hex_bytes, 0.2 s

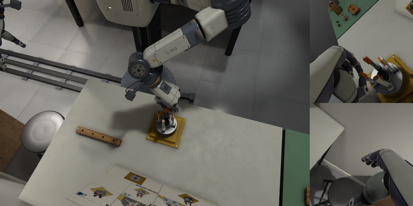R -564 543 520, 0 100 0, -32 0 -95, 96, tips 15 -12 123, 21 106 124, 4 106 125, -13 107 122, -28 104 102. L 7 703 359, 3 100 -4, -90 5 44, 1, tips 18 -34 106, 19 -57 109, 7 -43 64, -9 -41 58, -21 -38 54. Camera 834, -6 87 48, 100 7 0

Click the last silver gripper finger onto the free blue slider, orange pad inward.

8008008008008008000008008008008008008008008008008008008008008008008037FD7B5800800800E5E7F986280D7ED7967FA80180080D80180180F7F27FC805
